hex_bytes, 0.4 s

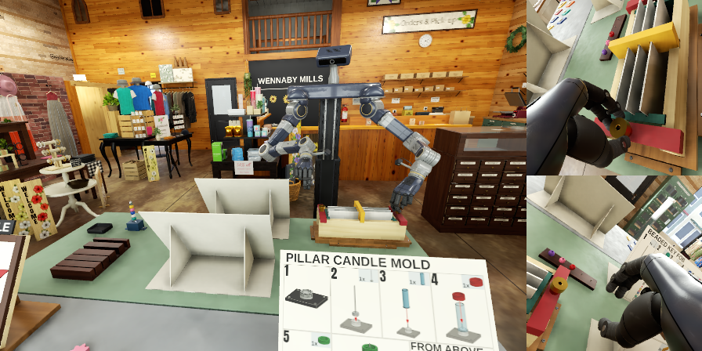R 187 388 1044, -8 94 -34, -22 -35 -91, 35, tips 14 22 124, 24 72 125, 6 72 125, -10 40 66, -21 39 60. L 556 457 935, -1 100 0, 88 1 48, 17, tips 18 -29 124, 25 -65 126, 5 -59 124, -10 -43 56, -22 -42 51. Base. Camera 1446, -1 30 95, 100 3 0

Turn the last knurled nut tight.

7FC803804800800800A2F800800800800800800800800800800800800800800800800800800800800800B8482989581E80E78380F7FE78C80E800800800800800800800800800
